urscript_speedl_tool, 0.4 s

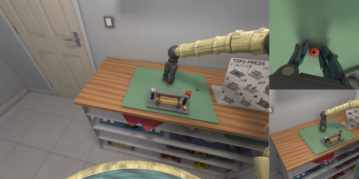R 258 606 728, 0 100 0, 53 0 -85, 46. Base. Camera 640, 0 70 72, 100 0 0

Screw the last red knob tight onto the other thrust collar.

speedl(in_tool([-0.001, -0.001, -0.001, 0.00, 0.00, 0.00]), a=5)
rq_move(195)
set_base([0.000, 0.000, 0.000])
